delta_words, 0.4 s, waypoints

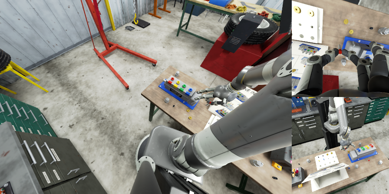R 461 618 306, -5 100 4, -84 -6 53, 6, tips 0 -16 175, 30 95 176, 0 13 177, -30 99 175. Base. Camera 820, 0 87 49, 100 0 0

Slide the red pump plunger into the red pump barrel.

R left 94 up 34 away 113 tipaway 0 close 6t500508497i500501500m500487494r500500500 B500500500
